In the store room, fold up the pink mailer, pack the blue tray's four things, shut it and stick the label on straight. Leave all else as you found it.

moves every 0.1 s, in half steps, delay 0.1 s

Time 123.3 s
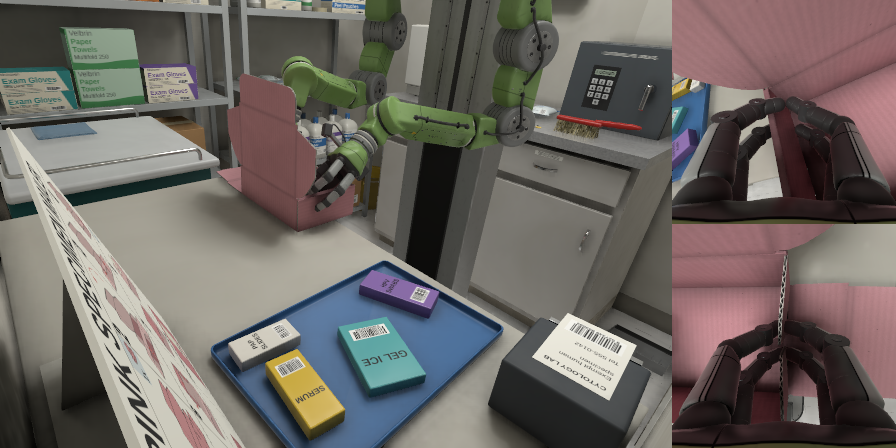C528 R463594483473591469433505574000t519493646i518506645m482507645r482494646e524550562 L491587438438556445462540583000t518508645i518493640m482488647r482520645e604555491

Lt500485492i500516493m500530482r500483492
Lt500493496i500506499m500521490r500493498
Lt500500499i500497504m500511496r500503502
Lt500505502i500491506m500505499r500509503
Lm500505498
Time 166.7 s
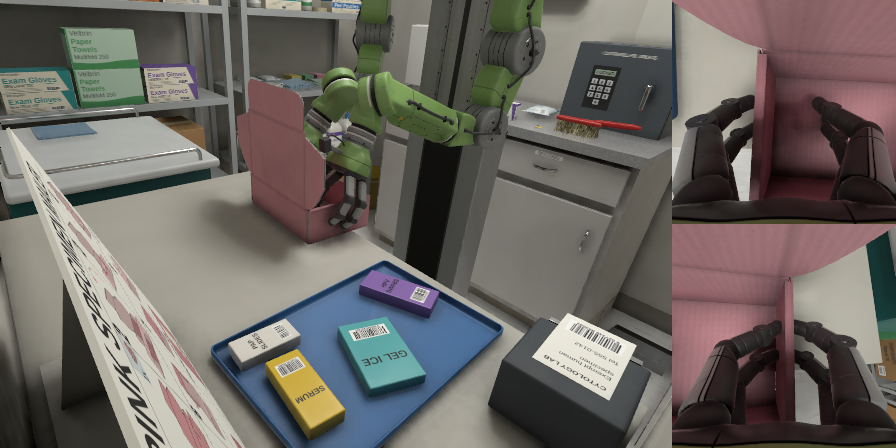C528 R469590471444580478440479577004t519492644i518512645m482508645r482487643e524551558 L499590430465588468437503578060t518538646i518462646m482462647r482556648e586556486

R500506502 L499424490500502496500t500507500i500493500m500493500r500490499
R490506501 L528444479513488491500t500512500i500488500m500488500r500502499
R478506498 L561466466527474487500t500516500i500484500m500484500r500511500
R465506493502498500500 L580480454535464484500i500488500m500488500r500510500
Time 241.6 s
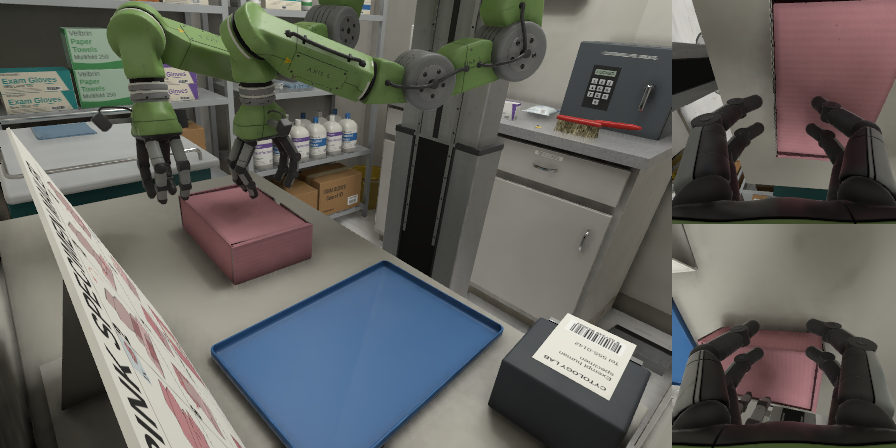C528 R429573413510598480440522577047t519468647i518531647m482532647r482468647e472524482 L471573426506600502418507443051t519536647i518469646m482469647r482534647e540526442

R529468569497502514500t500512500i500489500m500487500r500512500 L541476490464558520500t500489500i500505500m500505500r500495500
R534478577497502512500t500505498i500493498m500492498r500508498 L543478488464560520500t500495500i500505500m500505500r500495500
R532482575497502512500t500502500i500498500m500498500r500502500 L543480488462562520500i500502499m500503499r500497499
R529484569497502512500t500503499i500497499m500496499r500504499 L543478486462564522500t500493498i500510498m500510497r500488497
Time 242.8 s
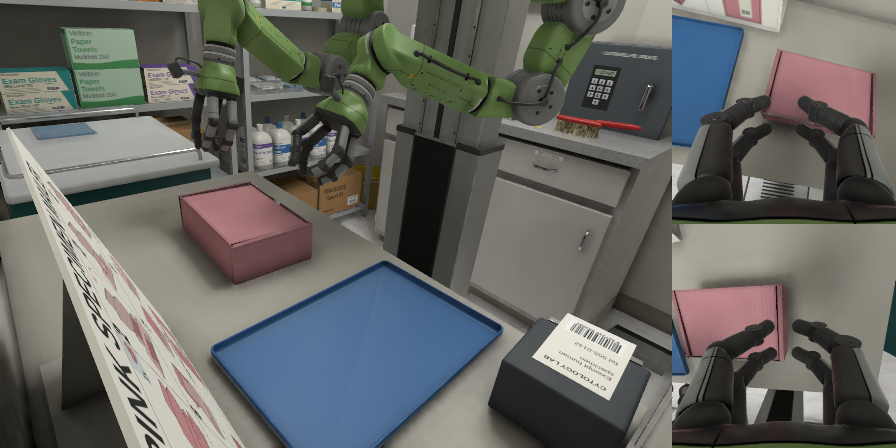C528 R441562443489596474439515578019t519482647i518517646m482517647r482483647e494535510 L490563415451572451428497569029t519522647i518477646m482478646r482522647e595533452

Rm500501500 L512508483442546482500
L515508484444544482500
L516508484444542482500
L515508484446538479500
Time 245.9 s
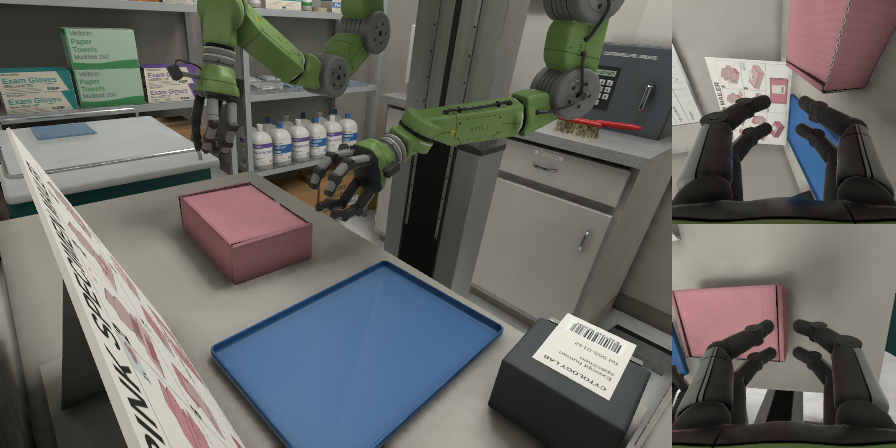C528 R441563442490596474439515578020t519482647i518518646m482518647r482482647e496535509 L499570402432531433522595522030t519523647i518477646m482478646r482523647e616530457

B482538500
B480545500
B477551500
B474556500
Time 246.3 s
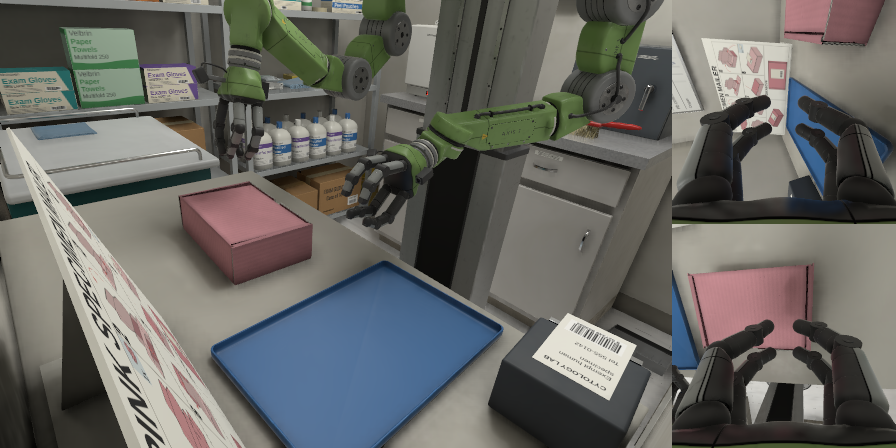C528 R457562435490596474439515578020t519482647i518518646m482518647r482482647e510535502 L514570395432531433522595522030t519523647i518477646m482478646r482523647e630530450

B472560500
R502498500 B471563500
B471565500
B470565500
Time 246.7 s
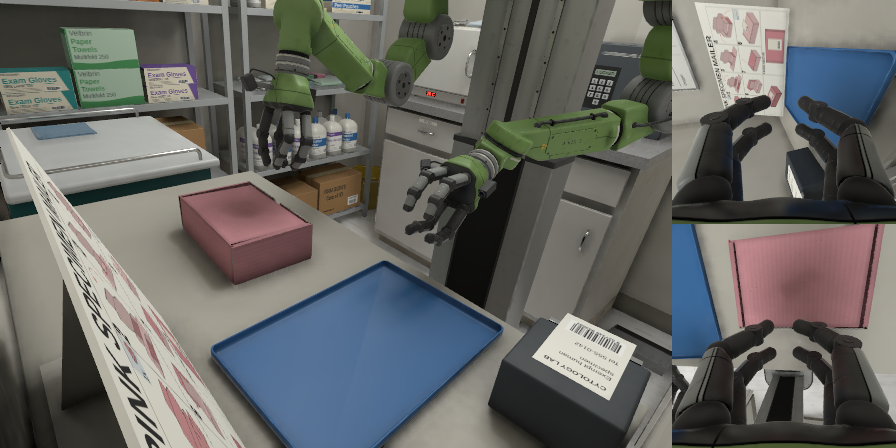C528 R480562423490596474439515578020t519482647i518518646m482518647r482482647e534535490 L538570383432531433522595522030t519523647i518477646m482478646r482523647e654530438

B470565500
B471563500
B473559499
B475554500
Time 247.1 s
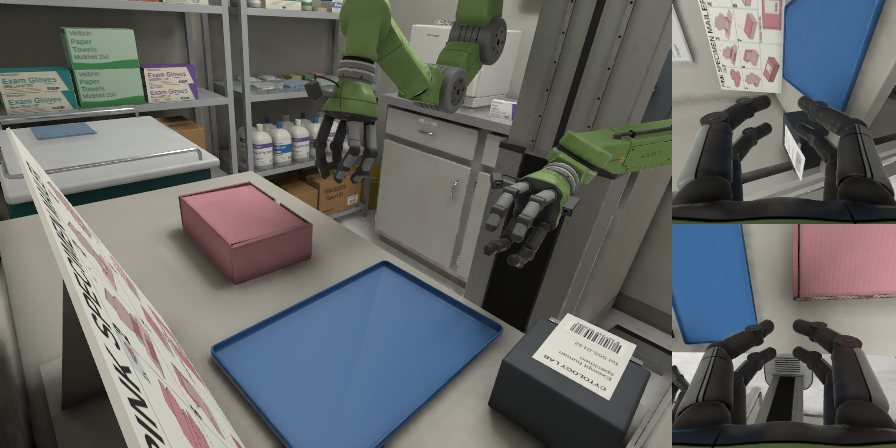C528 R507562410489596474439514578020t519482647i518518646m482518647r482482647e560535478 L565570370432531433522595522030t519523647i518477646m482478646r482523647e680530425

B477549500
B480543500
B484535499
B488527500
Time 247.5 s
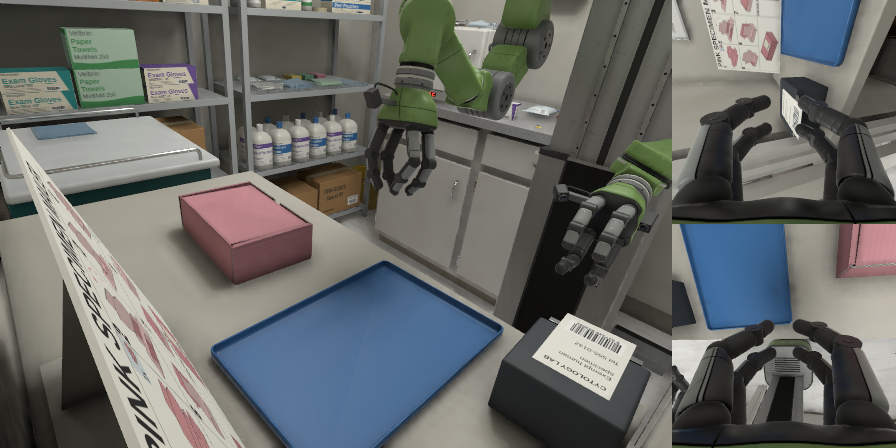C528 R528562400489596474439514578020t519482647i518518646m482518647r482482647e581535468 L586570360432531433522595522030t519523647i518477646m482478646r482523647e701530415

B491519500
B495510500
hold
hold
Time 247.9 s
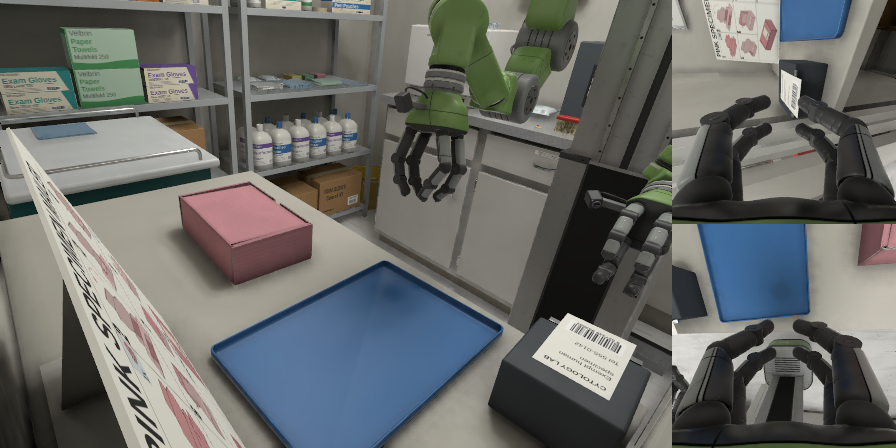C528 R537562396489596474439514578020t519482647i518518646m482518647r482482647e589535464 L594570356432531433522595522030t519523647i518477646m482478646r482523647e709530411

hold
hold
hold
hold
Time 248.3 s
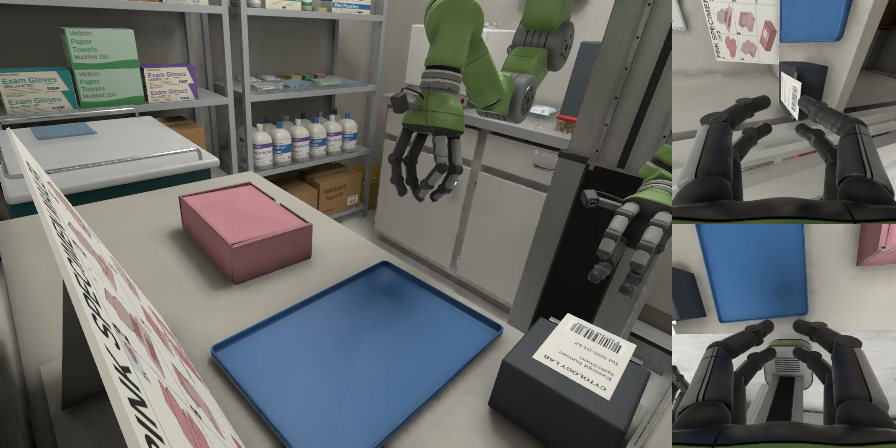C528 R535562397490596474439515578020t519482647i518518646m482518647r482482647e589535464 L593570356432531433522595522030t519523647i518477646m482478646r482523647e709530411

hold
hold
hold
L498502500
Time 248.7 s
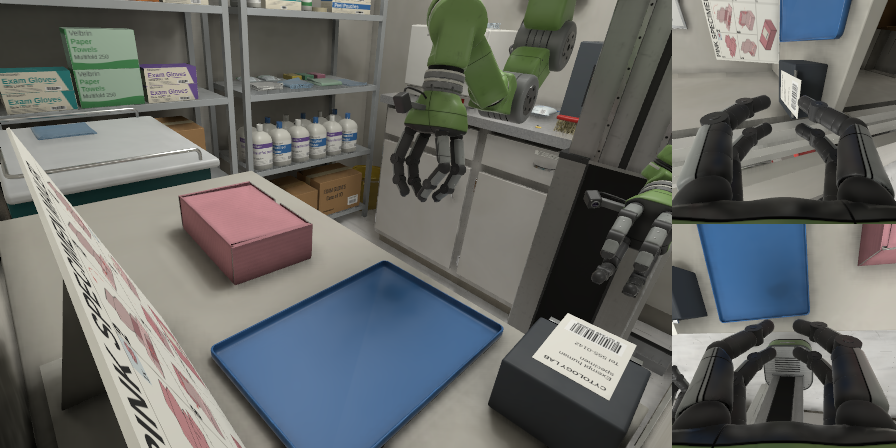C528 R536562396489596474439514578020t519482647i518518646m482518647r482482647e589535464 L594570356432531433522595522030t519523647i518477646m482478646r482523647e709530411

Re500498500 L489516487e483520514
L479532472
L472538463
L470538463t500497500i500502500m500502500r500497500
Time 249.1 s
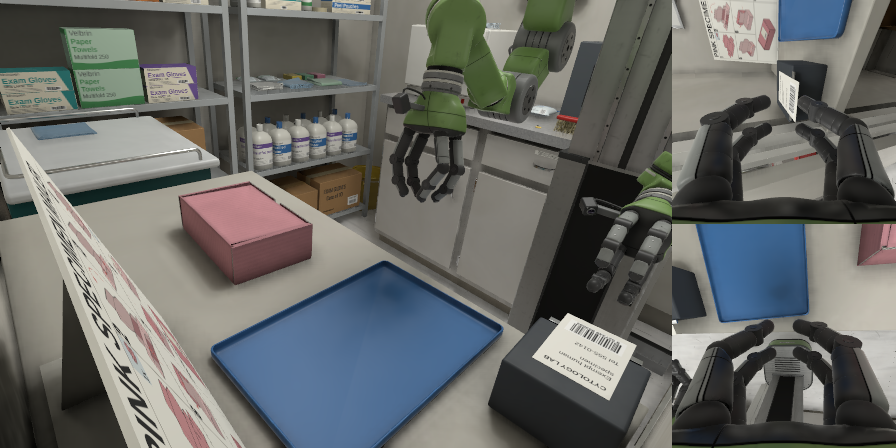C528 R536562397490596474439514578020t519482647i518518646m482518647r482482647e589535464 L591573353432531433522595522030t519523647i518477646m482478646r482523647e706534414

L466536463t500497499i500503499m500504499r500496499
L466530463t500492498i500510497m500511497r500489497
L473518471t500496500i500503500m500504500r500496500
L484510482t500498501i500502501
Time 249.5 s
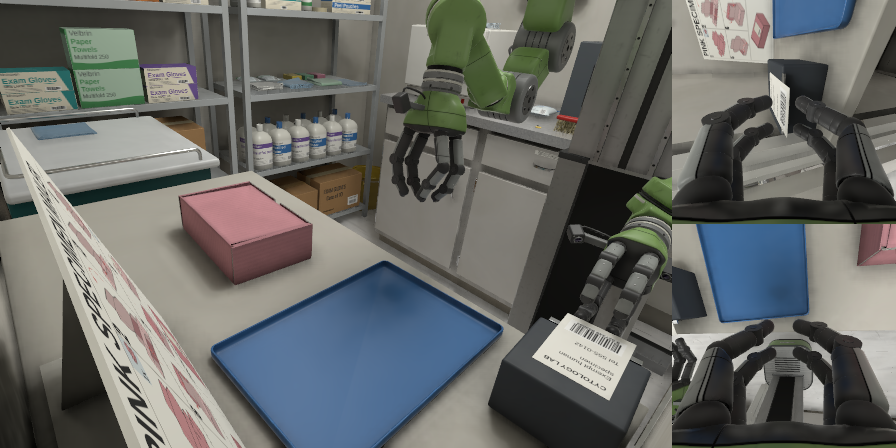C528 R536562397490596474439514578020t519482647i518518646m482518647r482482647e589535464 L584581345432530433522595521022t519519646i518481645m482482646r482518646e695539415

L493504495t500497499i500504499m500504499r500496499
Lt500501501i500500501m500499501r500501501
Li500500501
Lt500500501i500499501m500499501r500500501
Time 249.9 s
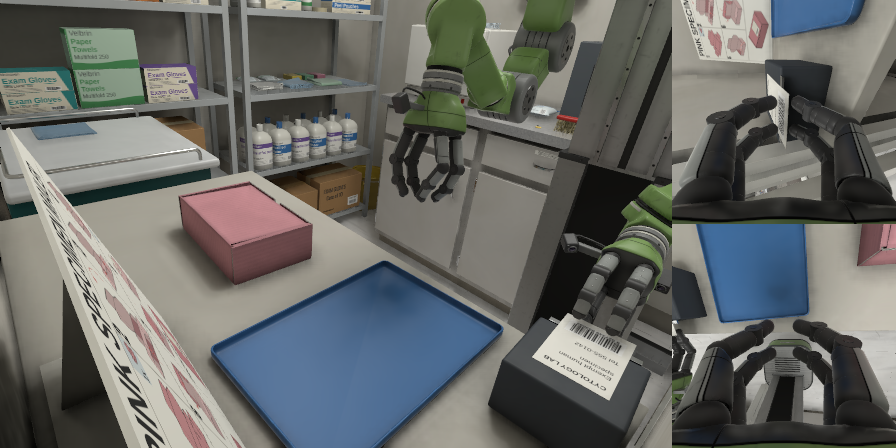C528 R536562396490596474439514578020t519482647i518518646m482518647r482482647e589535464 L582582342432531433522595522014t519515646i518485645m482486645r482514645e691540415

Lt500495500i500504501m500504501r500496501
Lt500494500m500505500r500495500
Lt500495500i500505500m500505500r500495500
Lt500495500i500506500m500506500r500494500
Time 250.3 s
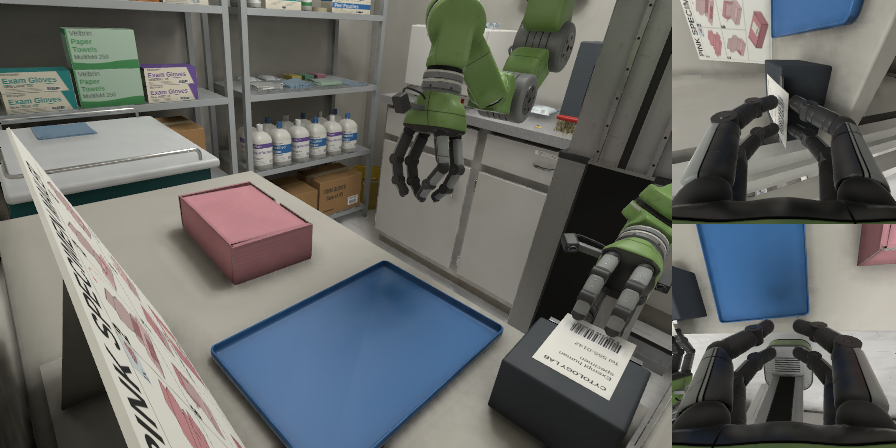C528 R536562397490596474439514578020t519482647i518518646m482518647r482482647e589535464 L582582343432531433522595522010t519512647i518486647m482487647r482512647e692540415

Lt500494500i500506500m500505500r500495500
Lt500495500i500505500m500505500r500495500
Lt500496500i500506500m500505500r500496500
Lt500494497i500509496m500509496r500491496
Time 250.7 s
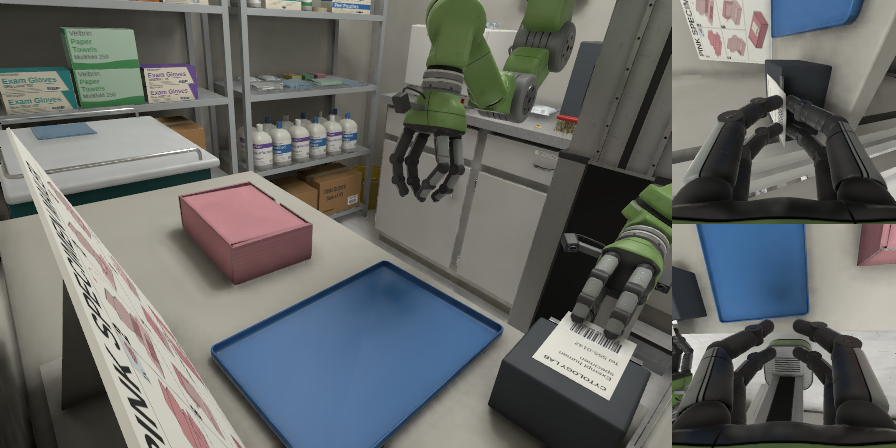C528 R536562397490596474439514578020t519482647i518518646m482518647r482482647e589535464 L582582343432531433522595522000t519507647i518491647m482492647r482507647e692540415

Lt500488493i500518490m500518490r500482490
L500500500t500483490i500524485m500524485r500476485
Lr500478487
Li500522487m500523487
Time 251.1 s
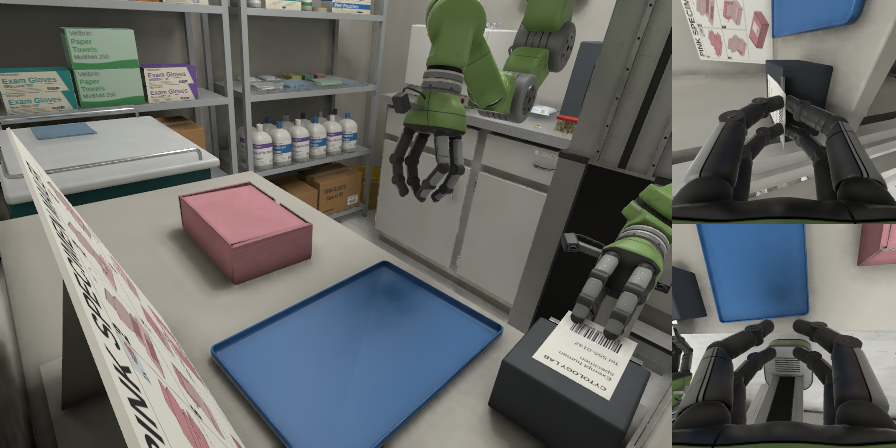C528 R536562396490596474439514578020t519482647i518518646m482518647r482482647e589535464 L582582342432531433522595521000t519505646i518493646m482494646r482505646e691540415

Lt500485492
hold
L504498504i500521488
L511488509
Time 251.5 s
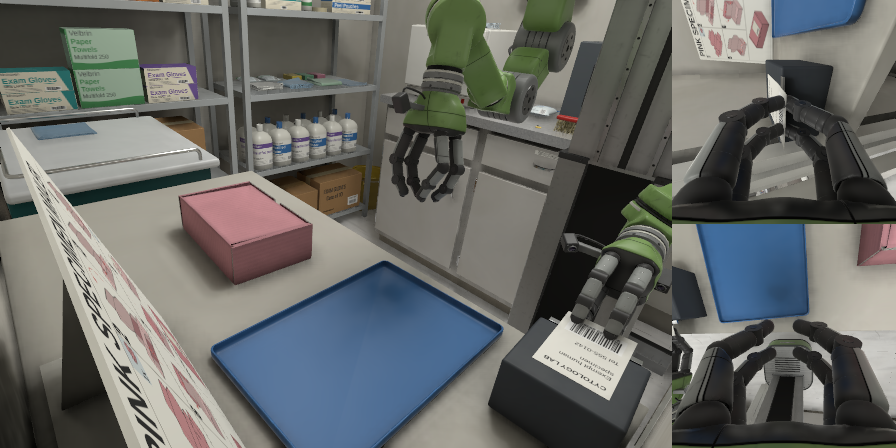C528 R536562397490596474439514578020t519482647i518518646m482518647r482482647e589535464 L581582342432530433522595521000t519505646i518494646m482494646r482505646e691540415

L518476516
L525466524
L520458522e527486505
Re498500498 L516460516e527496505
